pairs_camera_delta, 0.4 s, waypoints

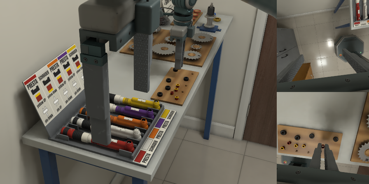R 154 -104 1363, -1 85 52, 38 -48 79, 10. L -21 21 515, 0 85 53, 38 -49 79, 128. Base. Camera 1542, 1 -85 -53

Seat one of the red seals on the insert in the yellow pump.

R: position x=-32 y=+2 z=-92 rotation rx=+0.0 ry=+0.1 rz=-0.2 grip=-10 | L: position x=+0 y=+0 z=+0 rotation rx=+0.0 ry=+0.0 rz=+0.1 | base forward=+0 left=+0 turn_left=+0.0
